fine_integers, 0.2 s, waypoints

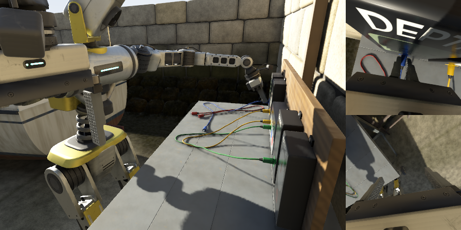R 381 -370 292, 0 0 -100, -21 -98 0, 110. L 495 626 86, 48 8 -87, 15 -99 0, 13. Base. Camera 619 -490 422, -47 80 -36, 87 49 -4
38059,-37000,29227,31232,-3294,8,11000,49483,62570,8583,-29916,-2186,-7835,1334,0,0,0

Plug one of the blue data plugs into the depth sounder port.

38055,-37000,29255,31233,-3294,10,11000,49288,62494,8579,-29881,-2174,-7965,0,0,0,0
